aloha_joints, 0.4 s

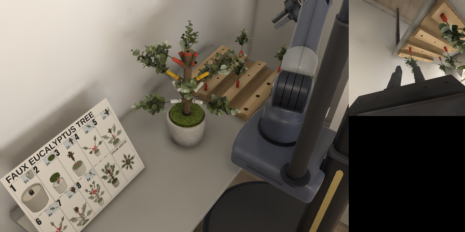R joints 74 70 37 40 90 -126, 358 -536 204, 56 39 -73, -67 73 -13, 30. Torso joints 508. Base. Camera -218 965 1173, 43 -56 -71, -80 -60 -1
[1.299, 1.226, 0.640, 0.698, 1.574, -2.203, 0.27, 0.508, 0.000, 0.000, 0.000]

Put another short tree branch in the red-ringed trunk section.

[1.482, 1.329, 0.623, 0.800, 1.546, -2.408, 0.27, 0.508, 0.000, 0.000, 0.000]
